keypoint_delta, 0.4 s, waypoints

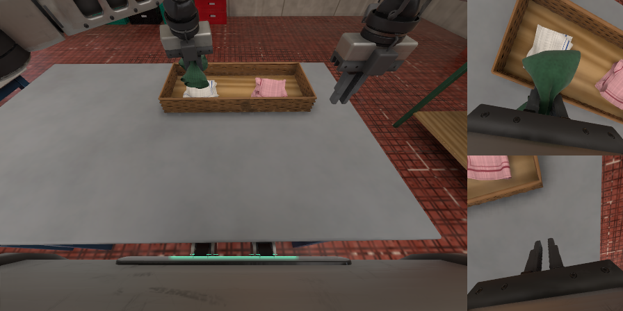R 253 230 322, 0 100 1, 100 0 1, 13. L -112 246 458, -3 97 26, 98 -2 19, 18. Base. Head 0 56. Camera 1173, 0 83 56, 100 0 0

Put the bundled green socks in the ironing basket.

R500500500500501500500501500 L588523543502497507510496520 B500500500 E500499
